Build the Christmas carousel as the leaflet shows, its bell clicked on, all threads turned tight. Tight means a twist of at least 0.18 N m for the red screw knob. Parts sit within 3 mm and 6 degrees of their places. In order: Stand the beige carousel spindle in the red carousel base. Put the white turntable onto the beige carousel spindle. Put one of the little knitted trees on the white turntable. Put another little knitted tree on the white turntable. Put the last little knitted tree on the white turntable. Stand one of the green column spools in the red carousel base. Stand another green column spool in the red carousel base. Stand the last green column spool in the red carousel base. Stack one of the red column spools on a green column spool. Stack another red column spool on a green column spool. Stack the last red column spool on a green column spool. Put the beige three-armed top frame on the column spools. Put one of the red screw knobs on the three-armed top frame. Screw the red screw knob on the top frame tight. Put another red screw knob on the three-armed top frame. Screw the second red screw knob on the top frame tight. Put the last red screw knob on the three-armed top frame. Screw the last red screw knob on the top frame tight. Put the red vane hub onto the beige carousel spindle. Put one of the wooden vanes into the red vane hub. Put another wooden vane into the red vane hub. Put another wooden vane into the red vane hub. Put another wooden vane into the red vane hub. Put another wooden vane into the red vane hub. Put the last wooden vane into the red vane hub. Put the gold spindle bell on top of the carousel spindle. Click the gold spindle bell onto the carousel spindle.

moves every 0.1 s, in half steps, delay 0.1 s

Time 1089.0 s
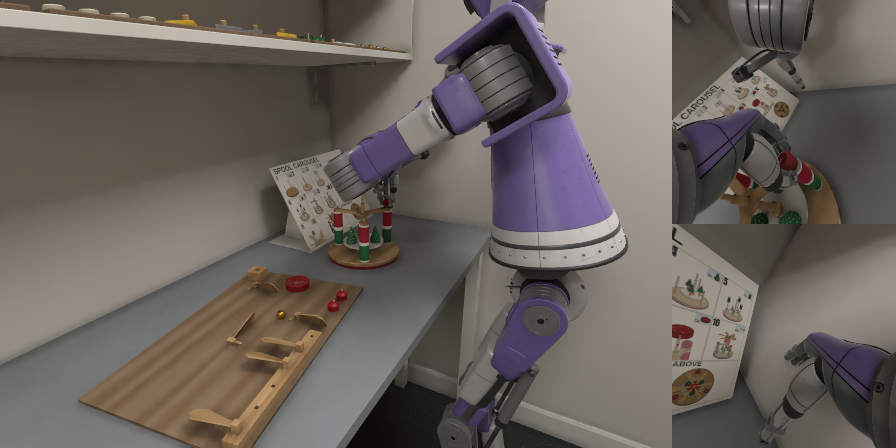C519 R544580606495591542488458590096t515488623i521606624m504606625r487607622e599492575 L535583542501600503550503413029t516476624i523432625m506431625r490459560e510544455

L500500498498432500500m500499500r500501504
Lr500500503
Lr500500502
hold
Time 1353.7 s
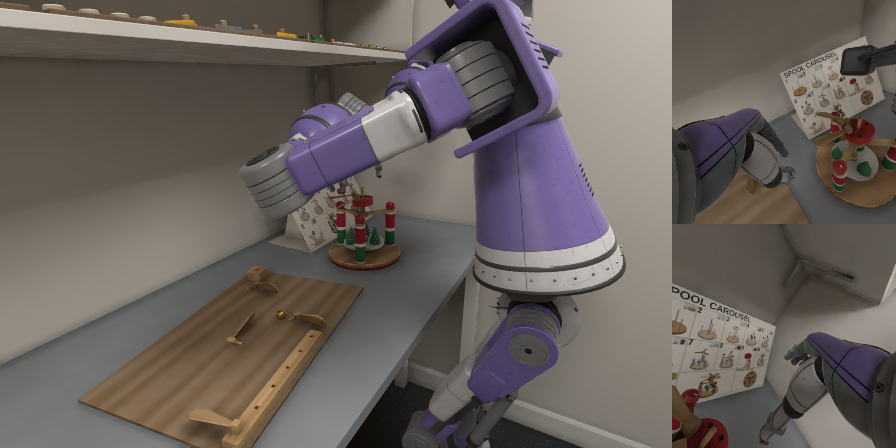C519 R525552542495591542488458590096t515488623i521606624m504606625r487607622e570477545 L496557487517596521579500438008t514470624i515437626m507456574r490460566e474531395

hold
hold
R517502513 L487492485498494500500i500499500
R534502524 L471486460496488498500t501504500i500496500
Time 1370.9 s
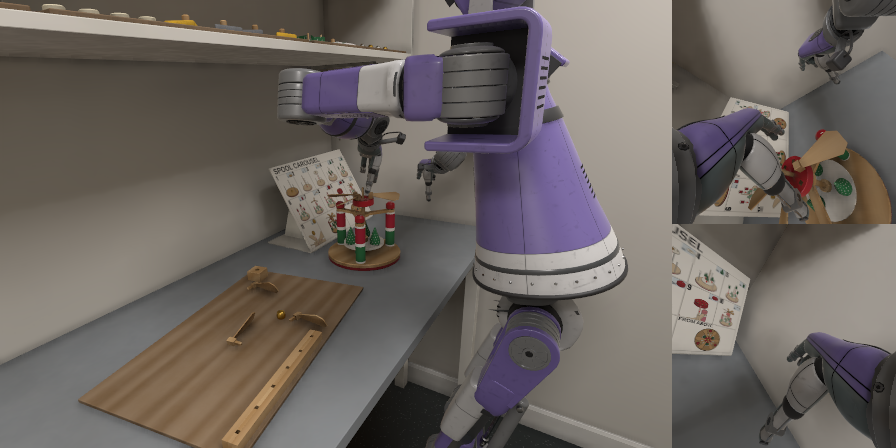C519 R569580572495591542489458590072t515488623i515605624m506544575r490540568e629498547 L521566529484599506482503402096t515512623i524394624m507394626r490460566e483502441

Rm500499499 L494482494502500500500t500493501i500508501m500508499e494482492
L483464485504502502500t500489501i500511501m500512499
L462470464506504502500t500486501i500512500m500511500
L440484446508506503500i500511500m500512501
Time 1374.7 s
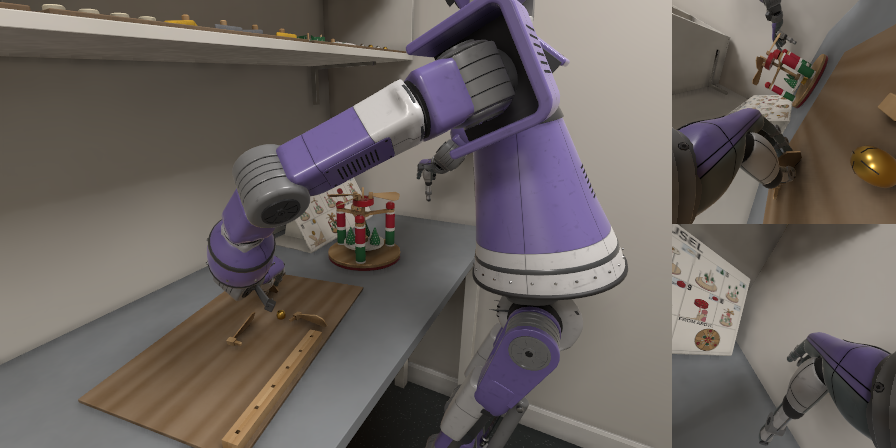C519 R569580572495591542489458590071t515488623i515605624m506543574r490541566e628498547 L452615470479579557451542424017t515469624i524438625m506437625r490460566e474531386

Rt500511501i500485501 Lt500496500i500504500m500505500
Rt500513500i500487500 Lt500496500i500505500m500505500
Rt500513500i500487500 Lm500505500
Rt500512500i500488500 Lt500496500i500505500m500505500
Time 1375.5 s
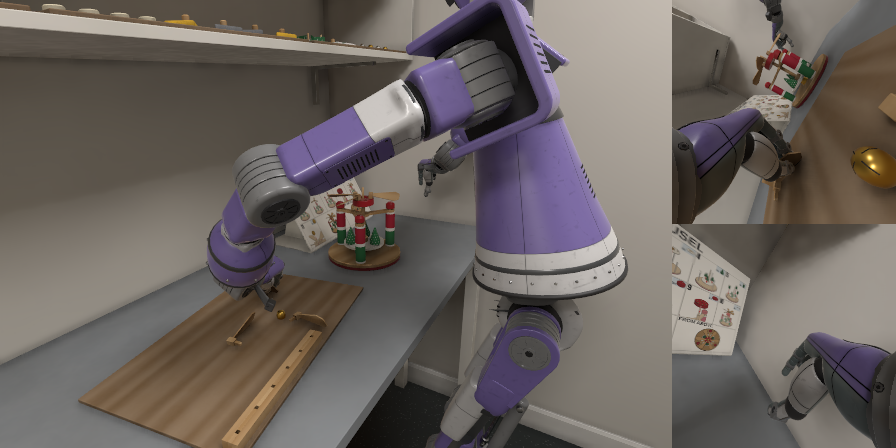C519 R569580572495591542489458590024t515518624i515570625m506543574r490541566e628498547 L452615470479579557451542424000t515462625i524447626m507448626r490460566e474531386

Rt500509500i500497500 Lt501489495i498504497m499505496r500500497
Rt500502499i500495499m500500499r500500499 Lm499505497r500500497
Rt499500500i500499500m500501500r500499500 Lt501490497i499505498r500500497
Rt499500500 Lr500500497
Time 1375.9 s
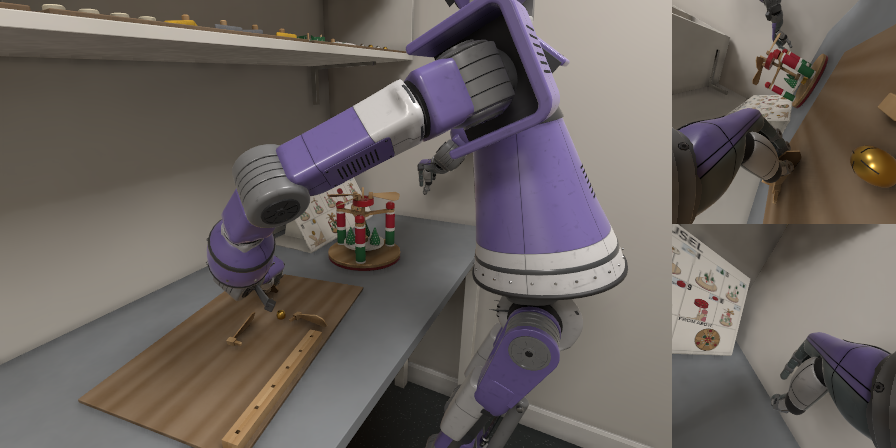C519 R569580572495591542489458590014t515525624i516564625m506543574r490541566e628498547 L452615470479579557451542424000t515461623i523447625m506448625r490460563e474531386

Rt500505500i500498500r500500499 Lm500505498r500500497
Rt500501500i499500500r500501500 Lr500500497
Rt501501500i500499500
Rt500501500i499501500r500500501 Lr500499497
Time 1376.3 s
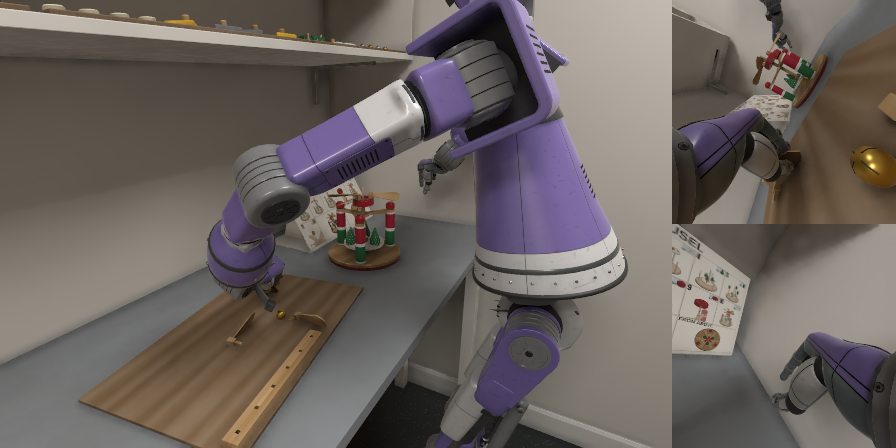C519 R569580572495591542489458590013t515527624i515565625m506544574r490541566e628498547 L452615470479579557451542424000t515461624i523447625m506448625r490460559e474531386

R494502506496500502500i500501500m500499500
R479506521490502507500e492490505
R469510512483502513500e486492505 L500494500r500499499
R466514470477504518500e488498505 L500480500
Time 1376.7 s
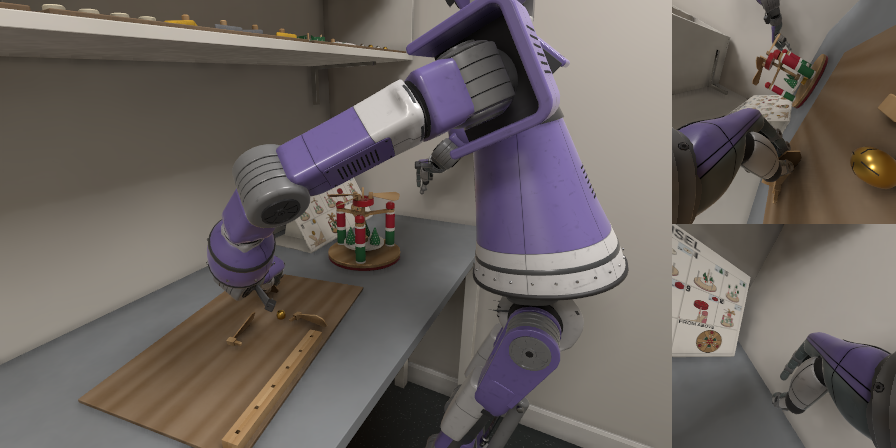C519 R565582574491593535492464593011t515528624i515565625m506543574r490540566e627497547 L452615470480579557451542424000t515461624i523447625m506448625r490458556e474530386

R472514438473506520500e498504502 L500466500
R480512431471504522500e514510495 L500464498
R482508435469504522500e531516488 L506460500
R482506439469504522500e545532479 L516454499502504504500
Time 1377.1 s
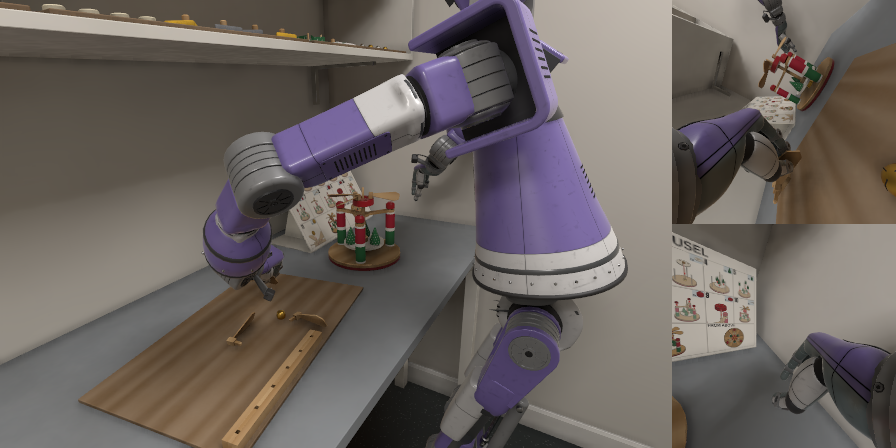C519 R559584559476596515500485599011t515528624i515565625m506543574r490540566e629499546 L452607470479579557451542424000t515461624i523447625m506448625r490458556e472524381

R484504443469504522500e554544470 L536448498507510510500
R484504445469504522500e558554462 L562444494511514515500
R483502447469504522500 L578442493515518521500
R483502447469504522500 L586448493516522523500
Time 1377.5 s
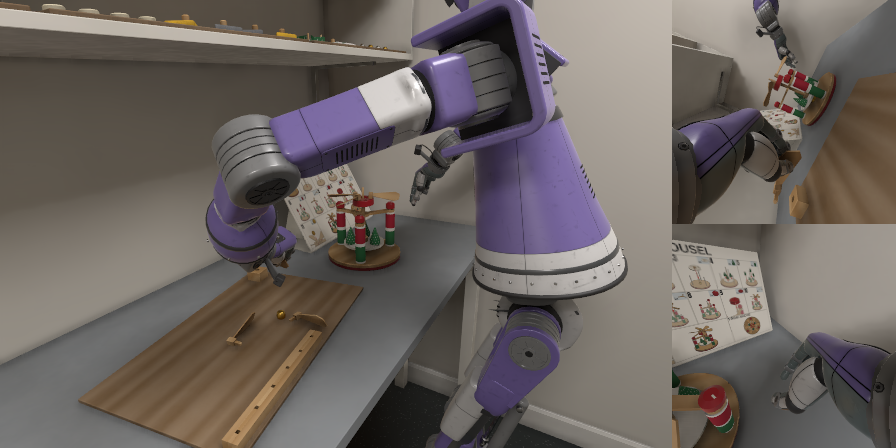C519 R555585546461592494504509600011t515528624i515565625m506543574r490540566e640510540 L465594469476572565439541432000t515461624i523447625m506448625r490458556e473519370

R485504449471504522500 L586454494516522523500
R483504451469506524500e528530470 L588460494518524525500
R483502451469506522500e523522477 L588464492518524525500
R483502453469504522500e521516479 L592468492518522525500
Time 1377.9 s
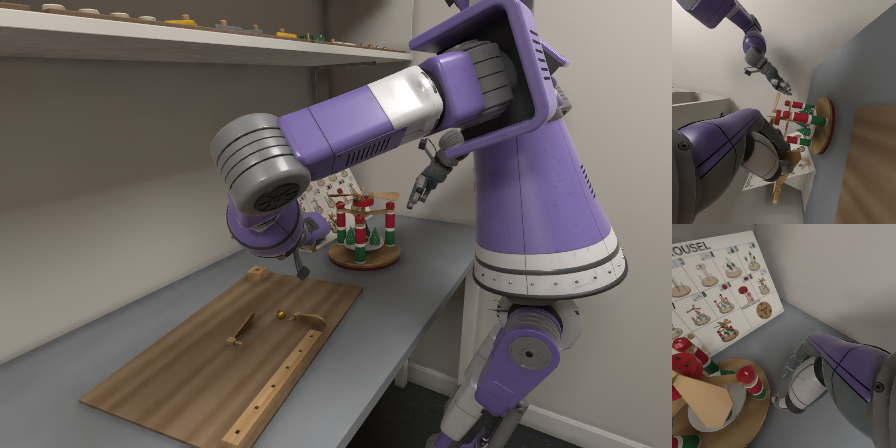C519 R551585534446580476504532595011t515528624i515565625m506543574r490540566e647516534 L484584469476559577421534449000t515461624i523447625m506448625r490458556e477519361

R481504453469504522500 L596474492518522523500
R479502453469504522500 L600480494516520523500
R477502453469504522500 L590494494513516519500
R477502453471504522500 L566514496509512511500
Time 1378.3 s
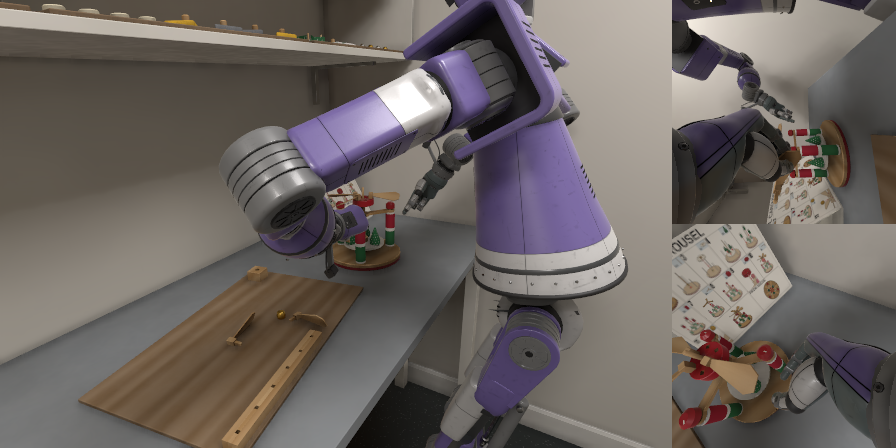C519 R546585523433563461500553585011t515528624i515565625m506543574r490540566e650521529 L505580468478546586410524464000t515461624i523447625m506448625r490458556e481524356

R477502453469506522500 L542522497504508506500t500491497r500499500
R475502452469506522500e507528482 L518512499502504504500
R471502452469504522500e499534482
R469500452469504522500e498542476
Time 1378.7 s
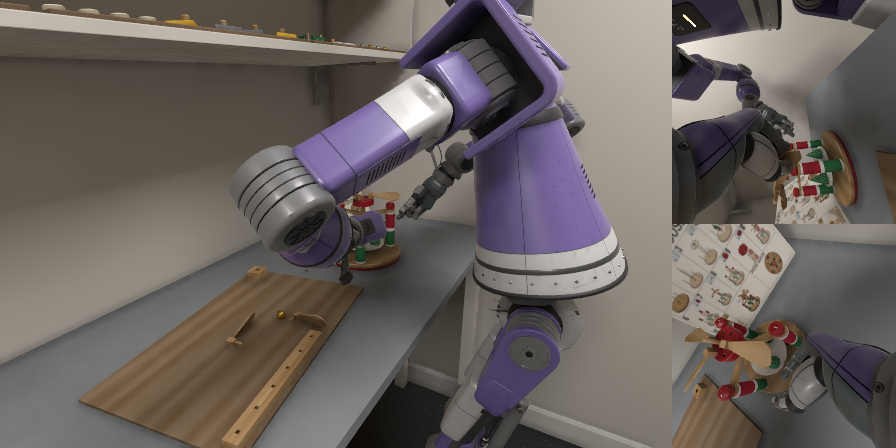C519 R540584512422540451493571570011t515528624i515565625m506543574r490540566e651528524 L510582467480543588408521468000t515461624i523447625m506448625r490457556e483527356

R467500452471504522500e494544476
R463500450469504522500e492550472
R459498449469504522500e488556467
R455498449469506522500e482560465 L500502500
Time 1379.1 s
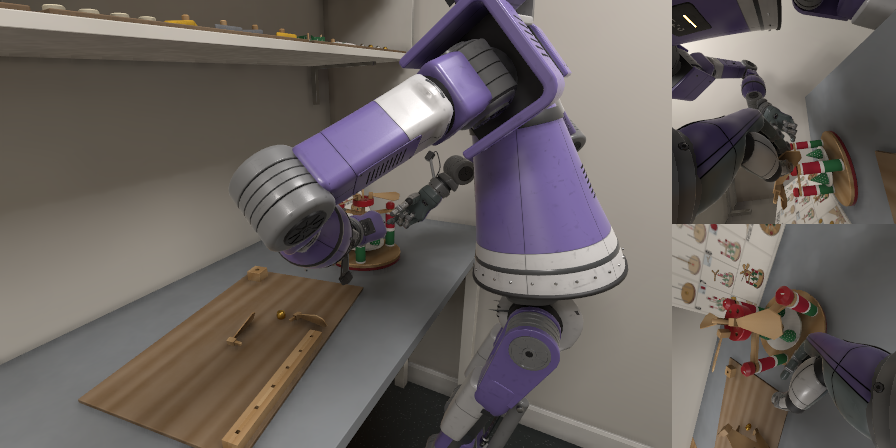C519 R531583501416515448482583553011t515528624i515565625m506543574r490540566e649540518 L510582467480543588408522468000t515461624i523447625m506448625r490457556e483527356

R449496447469506522500
R443494448471504520500
R437492450473504520500
R441494460479502515500
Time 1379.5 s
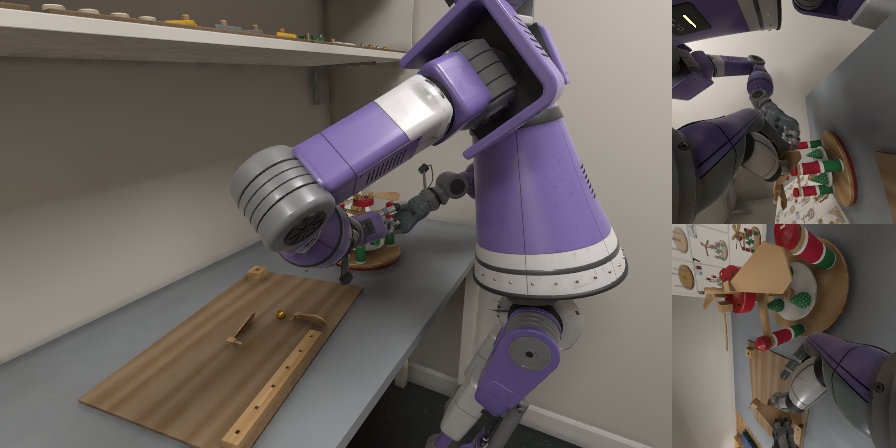C519 R519581489414489451470589534011t515528624i515565625m506543574r490540566e642555509 L510583467480543588408522468000t515461624i523447625m506448625r490457556e483527356

R458494473489502509500
R481498487
R498500498498500500500
R502500502
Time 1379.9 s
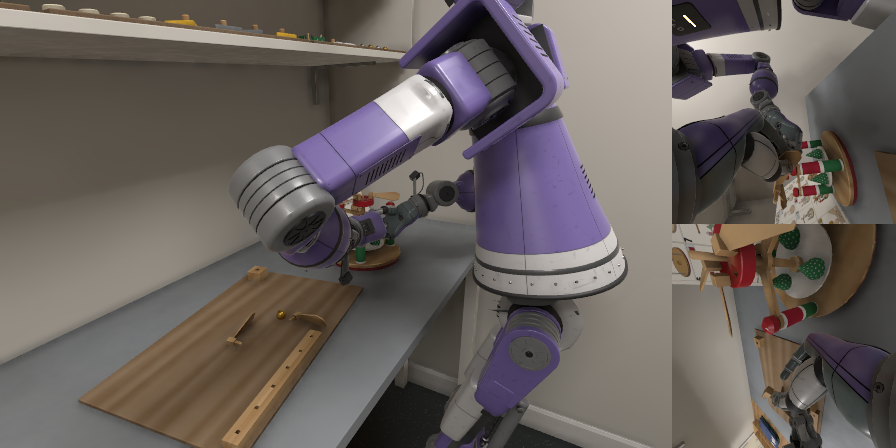C519 R513580486414483452466590529011t515528624i515565625m506543574r490540566e637560505 L510583467480543588408522468000t515461624i523447625m506448625r490457556e483527356

hold
R494500498500498500500
R484500495498494500500
R475500492498492498500
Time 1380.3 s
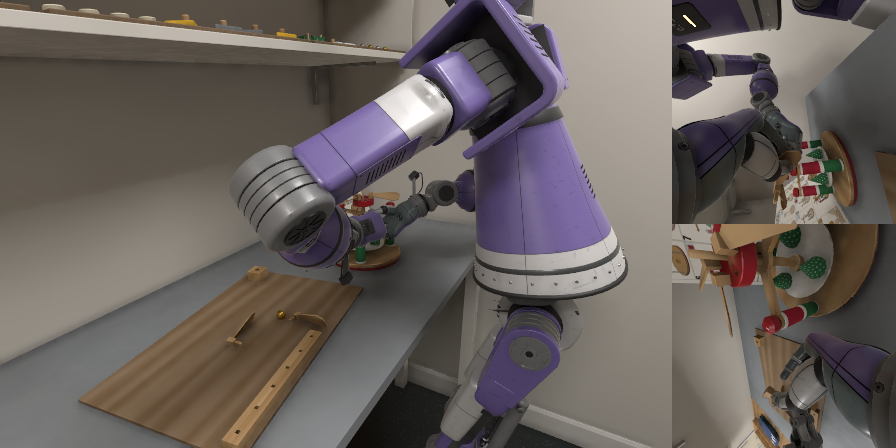C519 R512580485415483450466590528011t515528624i515565625m506543574r490540566e635560507 L510583467480543588408522468000t515461624i523447625m506448625r490457556e483527356

R473498488498492498500
R475496486498494498500
R475496488
R481496489
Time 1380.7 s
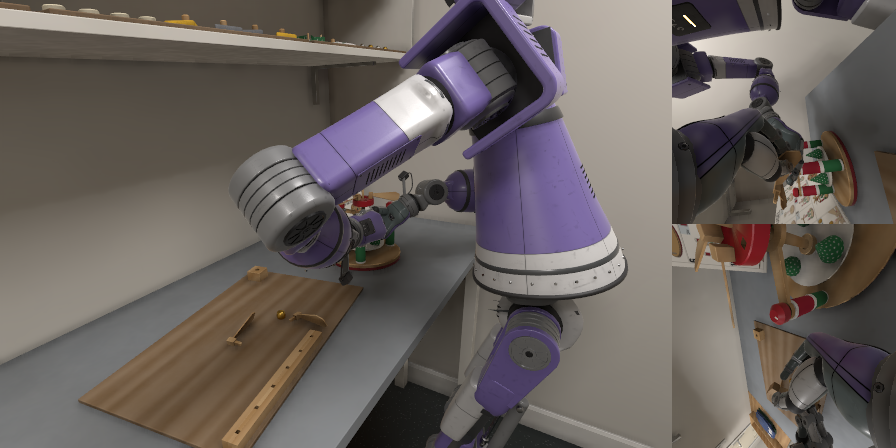C519 R506579482417483447466591525011t515528624i515565625m506543574r490540566e629563508 L510583467480543588408522468000t515461624i523447625m506448625r490457556e483527356

hold
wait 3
Rt500501500i500499500
Rt500504500i500496500
Rt500504500 Lt499491497i500504499
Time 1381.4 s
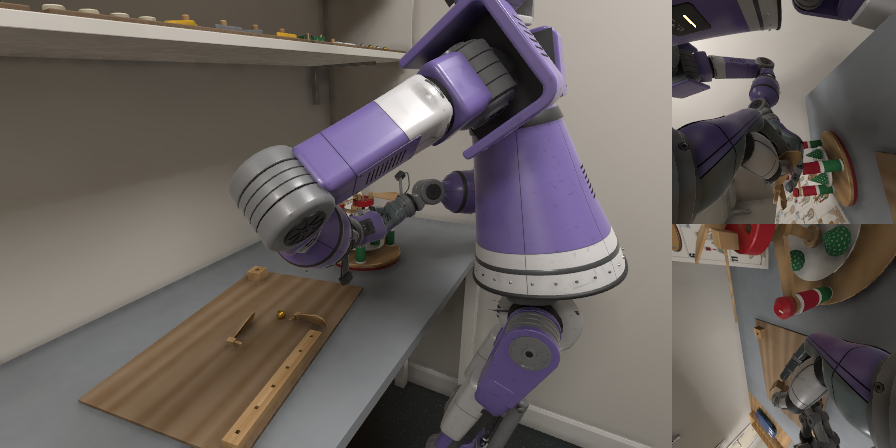C519 R505579481417483447466591525010t515529624i516565625m506543574r490540566e628564507 L510583467480543588408522468000t515461624i523447625m506448625r490457556e483527356

Rt500504500i500496500
Rt500504500i500495500
Rt500504500
Rt500504500i501495500
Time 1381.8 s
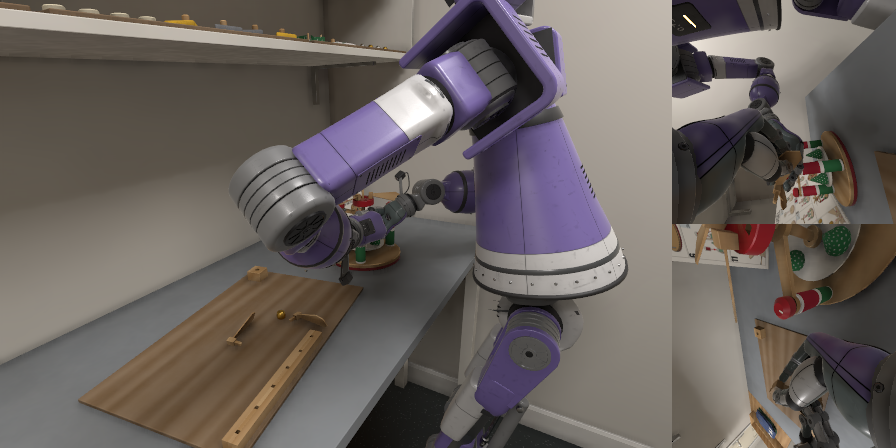C519 R505579481417483447466591525003t515534624i516559626m506543574r490540566e628564507 L510583467480543588408522468000t515461624i524447625m506448625r490457556e483527356

Rt500501500i500498500
Rt500505498i501494498m500500499r500500499
Rt501509497i502491496m500500497r500500497
Rt501512496i502489496
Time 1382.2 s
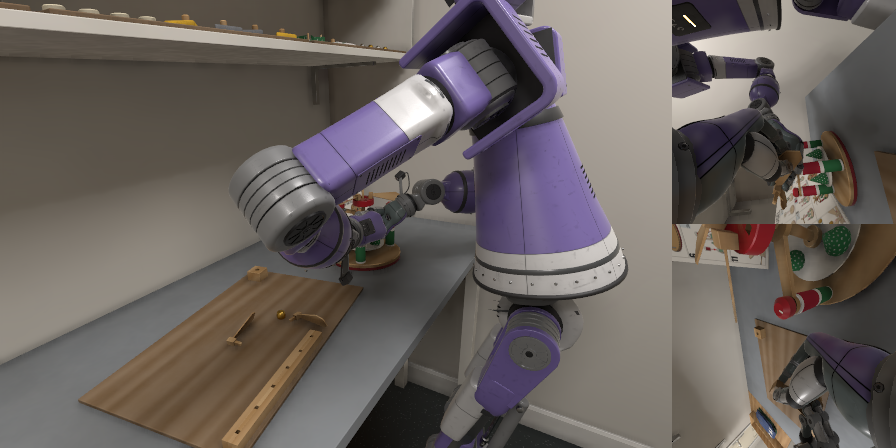C519 R505579481417483447466591525001t515534624i516557626m506543574r490540566e628564507 L510583467480543588408522468000t515461624i524447625m506448625r490457556e483527356

Rm500500497r500500497
Rm500500497r500500497
Rm500500497
Rm500500497r500500497 Lt501490497
